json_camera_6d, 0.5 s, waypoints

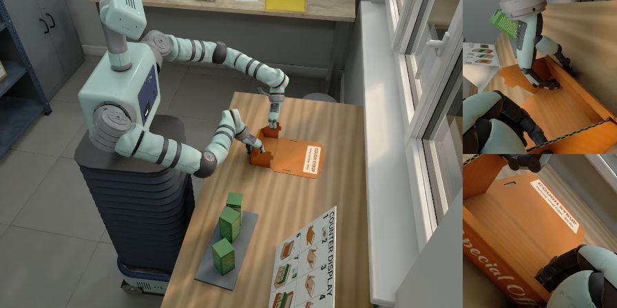R 92 3 1596, -2 69 72, 96 22 -18, 24, tips 12 26 105, 18 62 105, 3 62 105. L 177 -107 1631, 13 71 70, 19 -71 68, 0, tips 14 -26 91, 17 -37 88, 5 -38 55. Base. Camera 1161, -2 -70 -71
{"right": {"position": [0.092, 0.003, 1.596], "rotation": [0.284, -0.691, 0.665, 0.959, 0.221, -0.179], "gripper": 0.024, "thumb": [0.012, 0.026, 0.105], "index": [0.018, 0.062, 0.105], "middle": [0.003, 0.062, 0.105]}, "left": {"position": [0.177, -0.107, 1.631], "rotation": [-0.973, -0.046, 0.226, 0.191, -0.706, 0.682], "gripper": 0.000, "thumb": [0.014, -0.026, 0.091], "index": [0.017, -0.037, 0.088], "middle": [0.005, -0.038, 0.055]}, "base": [0.000, 0.000, 0.000]}

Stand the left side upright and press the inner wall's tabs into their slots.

{"right": {"position": [0.092, 0.006, 1.598], "rotation": [0.285, -0.688, 0.667, 0.958, 0.224, -0.178], "gripper": 0.000, "thumb": [0.018, 0.063, 0.084], "index": [0.017, 0.036, 0.096], "middle": [0.004, 0.048, 0.100]}, "left": {"position": [0.177, -0.101, 1.637], "rotation": [-0.973, -0.050, 0.223, 0.194, -0.701, 0.687], "gripper": 0.000, "thumb": [0.017, -0.044, 0.079], "index": [0.021, -0.021, 0.074], "middle": [0.005, -0.037, 0.055]}, "base": [0.000, 0.000, 0.000]}
